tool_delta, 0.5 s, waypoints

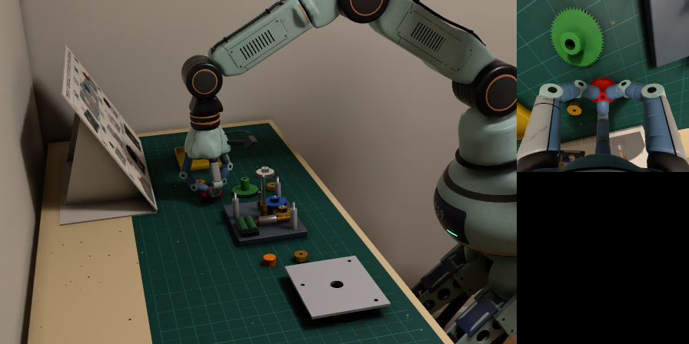R -119 611 1316, 1 100 1, -64 1 -77, 10, tips 0 -13 132, 11 6 132, -10 6 132. Base. Camera 621, -1 40 92, 100 3 0

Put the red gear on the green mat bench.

R500500504500500500505t500497500i503502500m497502500
